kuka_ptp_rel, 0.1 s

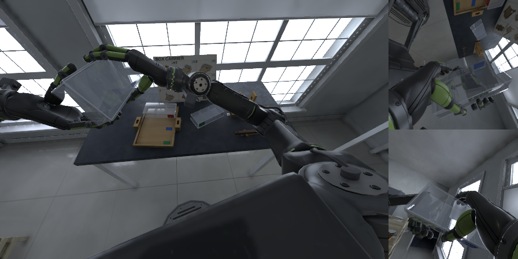R joints 53 32 -49 115 102 -15 -21, 433 73 469, 14 93 -35, 23 31 92, 96, tips 13 -9 123, 21 108 122, 4 102 126, -12 107 122, -28 108 100. L joints 63 63 -45 113 139 -64 144, 407 109 464, 10 -95 28, 23 30 93, 96, tips 15 14 122, 21 -108 123, 4 -109 125, -13 -109 120, -27 -105 102. Torso joints 461. Base. Camera 93 -24 661, 56 -20 -81, -34 -94 0

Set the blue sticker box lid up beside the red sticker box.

R: PTP_REL {A1 -0.05, A2 0.26, A3 0.21, A4 0.21, A5 0.16, A6 -0.11, A7 0.05}
R: GRIP(83.4)
L: PTP_REL {A1 -0.22, A2 0.09, A3 0.08, A4 -0.36, A5 0.14, A6 -0.30, A7 -0.45}
